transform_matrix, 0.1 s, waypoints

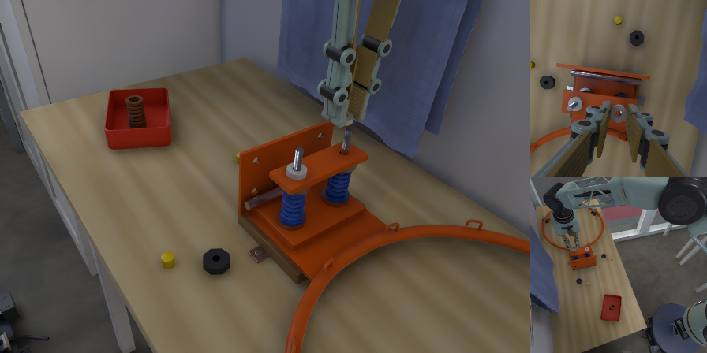R 681 750 200, -2 -1 -100, 1 100 -1, 23. Camera 1007 358 465, -61 50 -62, 60 80 5
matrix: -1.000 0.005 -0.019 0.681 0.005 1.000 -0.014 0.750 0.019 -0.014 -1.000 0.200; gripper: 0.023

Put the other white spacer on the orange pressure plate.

matrix: -1.000 -0.002 0.001 0.689 -0.002 1.000 -0.002 0.755 -0.001 -0.002 -1.000 0.195; gripper: 0.017
